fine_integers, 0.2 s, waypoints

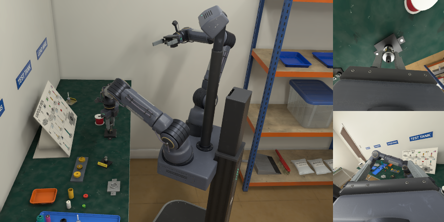R 382 -271 527, 31 95 -7, 91 -31 -28, 110. L 563 2 64, 0 0 -100, -8 -100 0, 31. Base. Camera -421 1386 1159, 35 -79 -50, -90 -44 5
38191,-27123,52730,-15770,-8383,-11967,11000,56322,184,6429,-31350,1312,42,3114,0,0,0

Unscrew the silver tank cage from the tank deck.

38221,-27120,52723,-15772,-8394,-11973,11000,56377,207,6450,-30738,-6271,66,0,3,-4,3
